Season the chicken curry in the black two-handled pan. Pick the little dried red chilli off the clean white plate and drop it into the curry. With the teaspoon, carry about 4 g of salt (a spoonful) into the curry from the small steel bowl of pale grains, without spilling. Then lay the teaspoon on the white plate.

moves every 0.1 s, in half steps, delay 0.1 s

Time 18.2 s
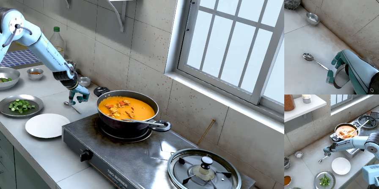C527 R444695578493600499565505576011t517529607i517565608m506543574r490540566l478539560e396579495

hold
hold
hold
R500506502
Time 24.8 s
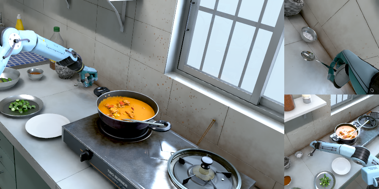C527 R456681623537593498547483587000t517536607i519553608m507544567r490542560l478541554e386605517

R512474634496482457500
R512480620498482462500
R507488591499486470500
R505494565500490478500
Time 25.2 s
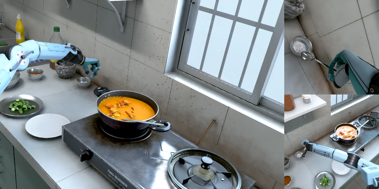C527 R458678641553584500536477591000t517536607i519553608m507544567r490542560l478541554e391628526

R504496537501494486500
hold
hold
R500496500
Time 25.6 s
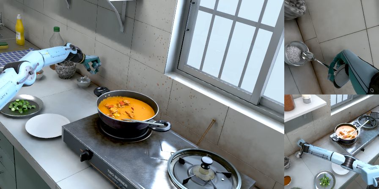C527 R459678647560580502531474592000t517536607i519553608m507544567r490542560l478541554e394638528

hold
hold
R498502502499498494500
R496508504497496488500
R493518509494492477500
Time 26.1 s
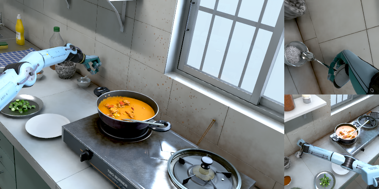C527 R459678648561579503530474592000t517536607i519553608m507544567r490542560l478541554e393639529

R493526513491490471500
R493532513491490471500
R493532509494492477500
R490526503497498490500
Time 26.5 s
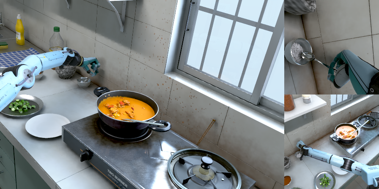C527 R459682650571570503522474594000t517536607i519553608m507544567r490542560l478541554e391644530

R488522497500502502500
R483518494501506512500
R481512492502506516500
R484498496505504515500
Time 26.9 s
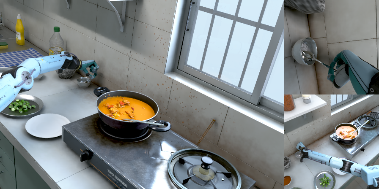C527 R457686650571570502523475594000t517536607i519553608m507544567r490542560l478541554e390645530

R494486503507500507500
R507480513510496497500
R518480518513492487500
R520490516512492483500
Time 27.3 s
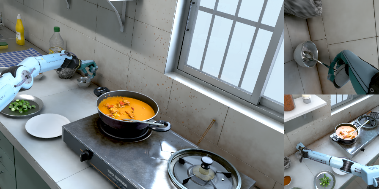C527 R457685651569573504524472593000t517536607i519553608m507544567r490542560l478541554e390645530

R515500514510494485500
R504510504505498492500
R494512497500502500500
R483510488495504510500
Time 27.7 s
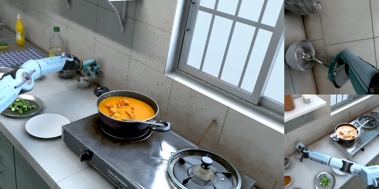C527 R459685653573568510519466592000t517536607i519553608m507544567r490542560l478541554e390648531

R476510483490506517500
R476510479492508523500
R482512478493510527500
R494516479499510532500
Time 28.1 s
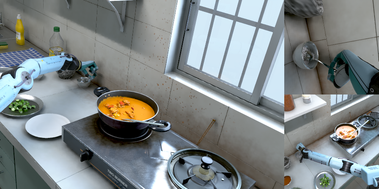C527 R456687651567574504525472593000t517536607i519553608m507544567r490542560l478541554e390645530

R504520480502510534500
R510520481508514537500
R508518481510516537500
R502516478510522537500
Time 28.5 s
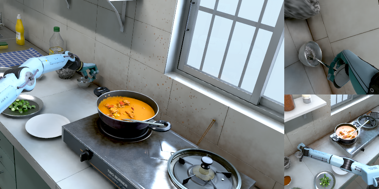C527 R456691648552585502536476590000t517536607i519553608m507544567r490542560l478541554e394644529

R497512476508526537500
R491510473508530535500
R489508473508532535500
R489510473508534535500
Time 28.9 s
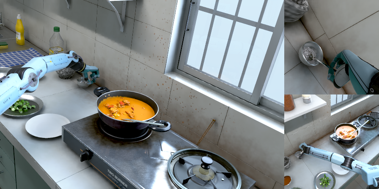C527 R455694644535594500552481583000t517536607i519553608m507544567r490542560l478541554e396642529

R489510475508534535500
R487510474508534535500
R484510476508532537500
R484512478508532537500
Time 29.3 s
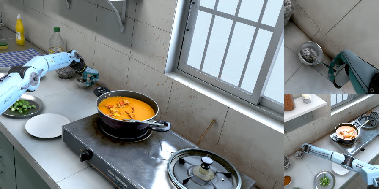C527 R452697641516599500569489571000t517536607i519553608m507544567r490542560l478541554e398641528

R484512480508532537500
R484512484508530537500
R483512486508530539500
R483510488510528539500
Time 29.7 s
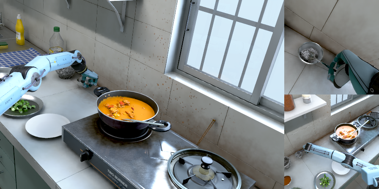C527 R449699638496600503582501558000t517536607i519553608m507544567r490542560l478541554e400642527

R485506490512526539500
R490500495514524540500
R496494500516522538500
R498492502515518532500
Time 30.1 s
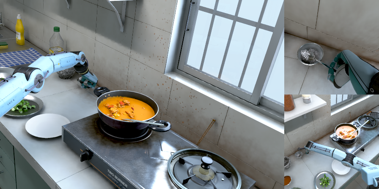C527 R447700638476596511587516546000t517536607i519553608m507544567r490542560l478541554e404641526

R500490502512514523500
R498492502508508515500
hold
hold
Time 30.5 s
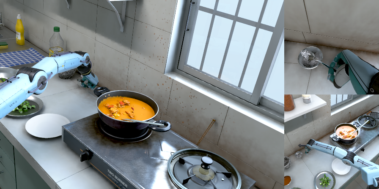C527 R446699639465592519588525541000t517536607i519553608m507544567r490542560l478541554e407641525

hold
hold
hold
hold
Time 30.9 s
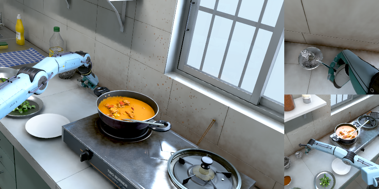C527 R446699639464591520588525541000t517536607i519553608m507544567r490542560l478541554e407640525

R503488492
R505478486500498500500
R514460477500496500500
R521446468500494500500
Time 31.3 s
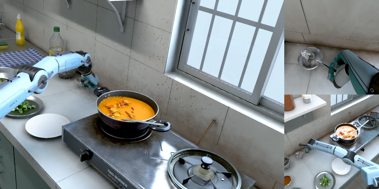C527 R447698638464591520587525541000t517536607i519553608m507544567r490542560l478541554e407636524

R533426453502492500500
R541410440502492498500
R550402427502490498500
R555400417502490498500
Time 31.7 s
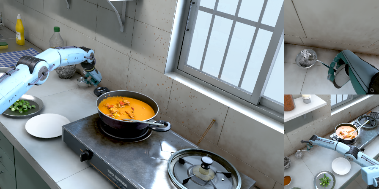C527 R452687631464591519586525545000t517536607i519553608m507544567r490542560l478541554e410620517

R562404410500488500500
R564408404502488500500
R569416399500488500500
R571422395502488498500
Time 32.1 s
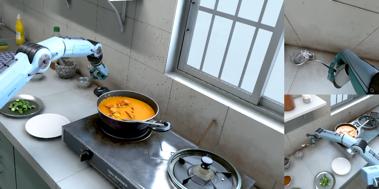C527 R462672617463591518583524550000t517536607i519553608m507544567r490542560l478541554e416604506

R574430391502488498500
R574436387502488498500
R574444385502488500500
R577450383500488500500
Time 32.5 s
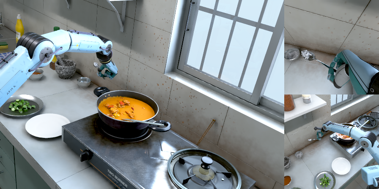C527 R474662600463591516580523556000t517536607i519553608m507544567r490542560l478541554e423593493

R579456384500488500500
R579460382502488500500
R579464380502488498500
R579470380502488500500
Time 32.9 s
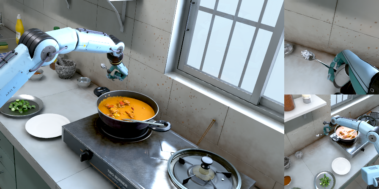C527 R487655582462591514576522561000t517536607i519553608m507544567r490542560l478541554e430587480

R579474380502488498500
R581480380502488500500
R581482378502488500500
R581486378502488500500
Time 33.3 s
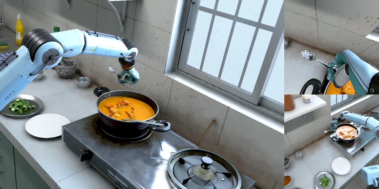C527 R500652564461591513572521566000t517536607i519553608m507544567r490542560l478541554e436585468

R581490378502488498500
R581496378502490498500
R579498380500490498500
R578498386496490496500
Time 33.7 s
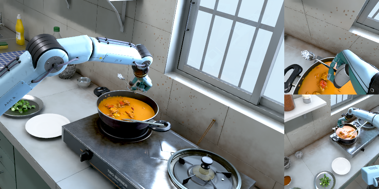C527 R513651545461591512568520571000t517536607i519553608m507544567r490542560l478541554e443586457

R573496395491490491500
R568492405487492487500
R563486418480494480500
R558482428475496473500
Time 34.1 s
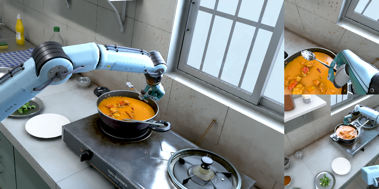C527 R525651528465594506565520573000t517536607i519553608m507544567r490542560l478541554e447588452

R553478439469498469500
R546474448466500464500
R536474460464500462500
R527474469464500462500
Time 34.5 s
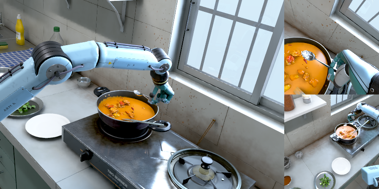C527 R535648517484598488569520570000t517536607i519553608m507544567r490542560l478541554e445587455

R516476480464500462500
R505478490464500462500
R496478500464500462500
R489478507464500462500
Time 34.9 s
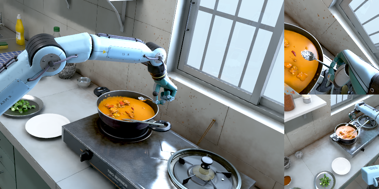C527 R538645514501596471572519567000t517536607i519553608m507544567r490542560l478541554e437582460

R487478511464500462500
R482478514464498462500
R480478516464498460500
R476478520464500460500
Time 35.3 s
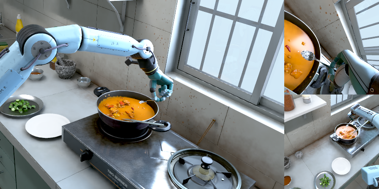C527 R538642515520586453576517563000t517536607i519553608m507544567r490542560l478541554e428579469

R473476523464500462500
R469474527464500462500
R469474529464500462500
R469476529466500464500
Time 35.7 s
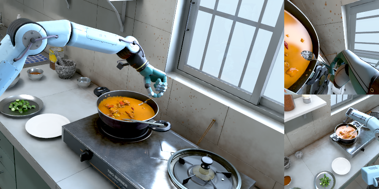C527 R535638518536570438579513560000t517536607i519553608m507544567r490542560l478541554e418578479

R471478525469500469500
R476480520475500473500
R480484514480500480500
R487488511486500484500
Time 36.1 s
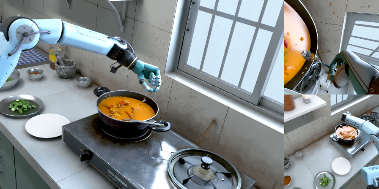C527 R531634521546552429581509559000t517536607i519553608m507544567r490542560l478541554e410579486

hold
hold
hold
hold
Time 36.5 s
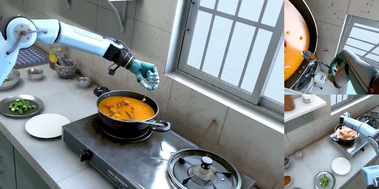C527 R530633522549546426581507558000t517536607i519553608m507544567r490542560l478541554e409580488

hold
hold
hold
hold
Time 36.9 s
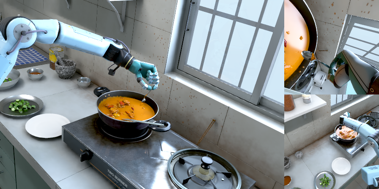C527 R530633522549546426581507558000t517536607i519553608m507544567r490542560l478541554e409580488

hold
hold
hold
hold
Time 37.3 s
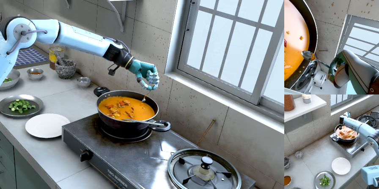C527 R530633522549546426581507558000t517536607i519553608m507544567r490542560l478541554e409580488

hold
hold
hold
hold
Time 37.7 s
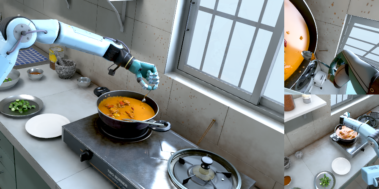C527 R530633522549546426581507558000t517536607i519553608m507544567r490542560l478541554e409580488

hold
hold
hold
hold
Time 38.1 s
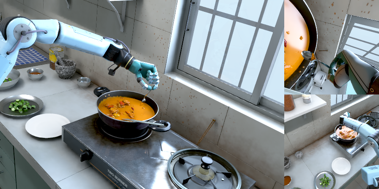C527 R530633522549546426581507558000t517536607i519553608m507544567r490542560l478541554e409580488

hold
hold
hold
hold
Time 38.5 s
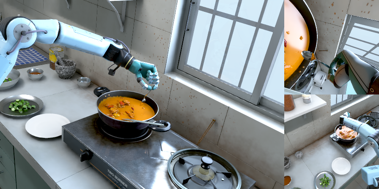C527 R530633522549546426581507558000t517536607i519553608m507544567r490542560l478541554e409580488

hold
hold
hold
hold
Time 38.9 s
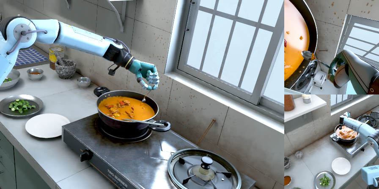C527 R530633522549546426581507558000t517536607i519553608m507544567r490542560l478541554e409580488

hold
hold
R489494511502498500500
R481488526504496500500
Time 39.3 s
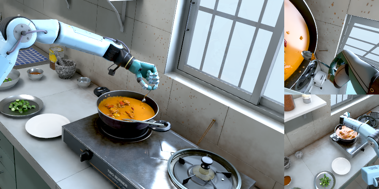C527 R530633522549546426581507558000t517536607i519553608m507544567r490542560l478541554e409580488

R464480555508492503500
R449474579510488503500
R433472606514484505500
R421474622515482506500
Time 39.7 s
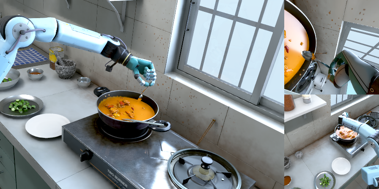C527 R525631531552550430578506562000t517536607i519553608m507544567r490542560l478541554e406579489

R416482634517480506500
R413488638517480506500
R415496640517480506500
R413502640517480506500
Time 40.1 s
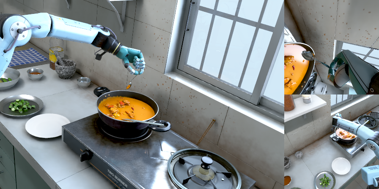C527 R512629552557557441571503570000t517536607i519553608m507544567r490542560l478541554e402580492

R415508640519480506500
R413514640519480506500
R417522638517480506500
R415528638517480506500
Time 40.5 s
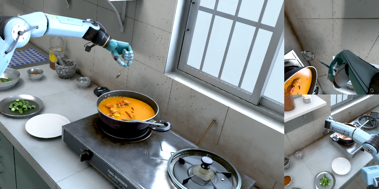C527 R497631578561565455562497578000t517536607i519553608m507544567r490542560l478541554e399585498

R419536636517480506500
R420540634517480506500
R422546633517480506500
R422554631517480506500
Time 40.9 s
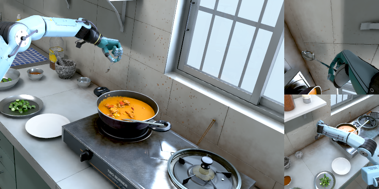C527 R486637597562570465555492583000t517536607i519553608m507544567r490542560l478541554e397593507

R424562629517482506500
R427570625517482506500
R429580619517482506500
R434588616517480506500
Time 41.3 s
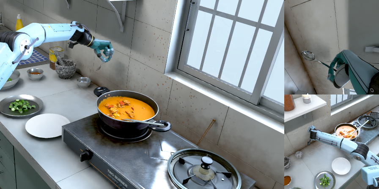C527 R475647618563575478547487587000t517536607i519553608m507544567r490542560l478541554e396607516

R436598612517480506500
R441604604517482506500
R448606593517482506500
R456600578516484504500
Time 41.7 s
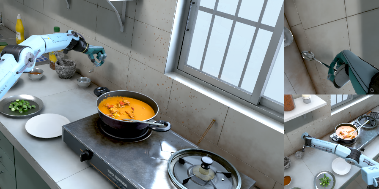C527 R465663636561578491538480590000t517536607i519553608m507544567r490542560l478541554e396624524

R466582559512486503500
R476560542508490503500
R486534523
hold
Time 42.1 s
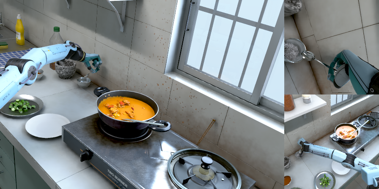C527 R459677646560580500532476591000t517536607i519553608m507544567r490542560l478541554e396637528

hold
R498498500502500500500
hold
hold
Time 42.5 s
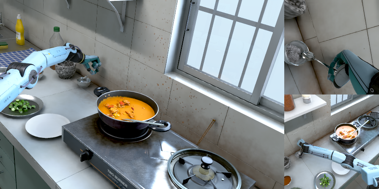C527 R459678647560580501532475591000t517536607i519553608m507544567r490542560l478541554e396638528

hold
hold
hold
R498502504501498494500
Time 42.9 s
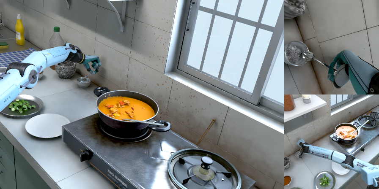C527 R459678647560580501532475591000t517536607i519553608m507544567r490542560l478541554e396638528

R499508510501494488500
R498520520504490478500
R499528528505486472500
R499534528505486472500
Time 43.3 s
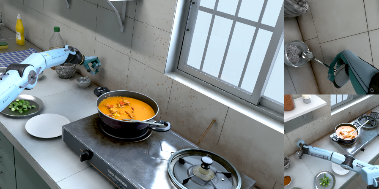C527 R459680650567574505526471592000t517536607i519553608m507544567r490542560l478541554e394641529

R497534524504488476500
R493526513
R488522503500498496500
R481516492495504508500
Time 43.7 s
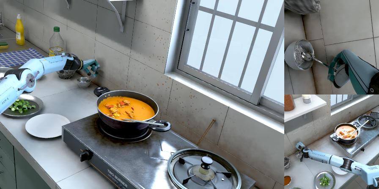C527 R459685653573567509518467593000t517536607i519553608m507544567r490542560l478541554e392646530

R475512485492508515500
R474510481492512521500
R478510478496512524500
R488516479499514528500
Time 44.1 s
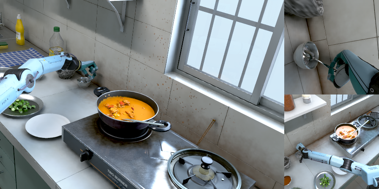C527 R455687651567574503526473593000t517536607i519553608m507544567r490542560l478541554e392645530

R500518478505514533500
R506520479506516535500
R508520479508516537500
R502518478510520537500
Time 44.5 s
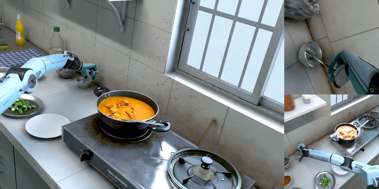C527 R455691647553585500538476589000t517536607i519553608m507544567r490542560l478541554e395644529

R499514476510526537500
R491510475510530535500
R489510475510532535500
R489508475508534535500
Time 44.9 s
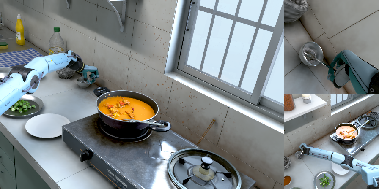C527 R454694644535594499555480581000t517536607i519553608m507544567r490542560l478541554e398643528

R487510474508534535500
R486510476508532535500
R484510478510532535500
R484512480510530537500
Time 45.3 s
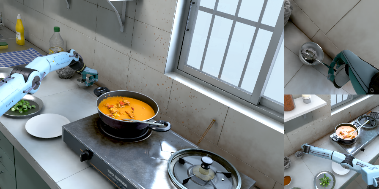C527 R451697641516599499572489569000t517536607i519553608m507544567r490542560l478541554e399642528

R486512480510530537500
R486512482510528539500
R486512484510526539500
R485510488510524541500
